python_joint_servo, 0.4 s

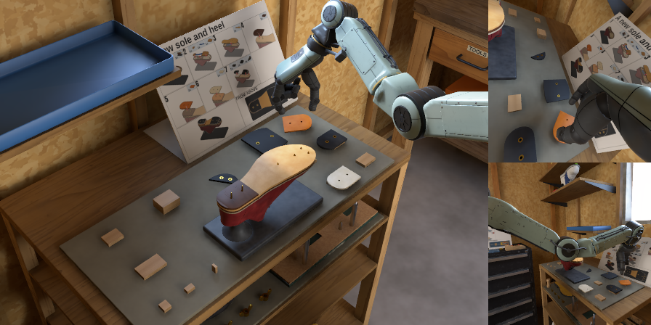R joints 29 50 57 28 -97 -58, 719 -248 893, -15 -2 -99, 80 58 -14, 39, tips 19 16 149, 20 96 150, 8 52 90, -13 48 80. Torso joints 583. Camera 98 874 1808, 43 -62 -66, -82 -58 1
arm.servo_j([0.513, 0.881, 0.996, 0.492, -1.694, -1.007])
arm.gripper.move(0.039)
arm.move_thumb(0.019, 0.016, 0.149)
arm.move_index(0.020, 0.096, 0.150)
arm.move_middle(0.008, 0.052, 0.090)
arm.move_ring(-0.013, 0.048, 0.080)
torso.move(0.583)

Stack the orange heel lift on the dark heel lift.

arm.servo_j([0.524, 0.905, 0.882, 0.475, -1.616, -1.107])
